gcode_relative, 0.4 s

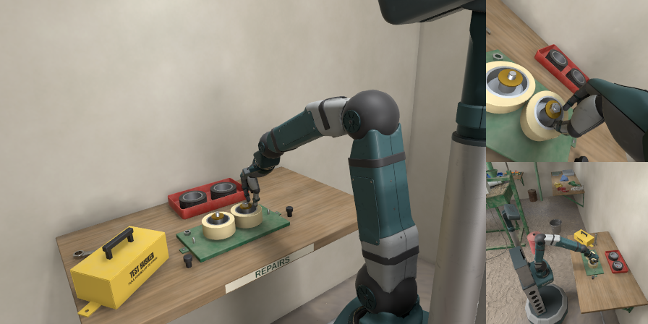R 520 -213 938, 0 0 -100, 90 -45 0, 15, tips 16 26 124, 15 67 126, 6 43 74. Base. Camera -68 630 1434, 55 -76 -34, -82 -56 -7

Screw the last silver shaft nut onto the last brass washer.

G91 G1 X7.8 Y8.4 Z28.9 A0.0 B0.0 C1.5 S14.7
M100 (base) 0.1 0.0 0.0
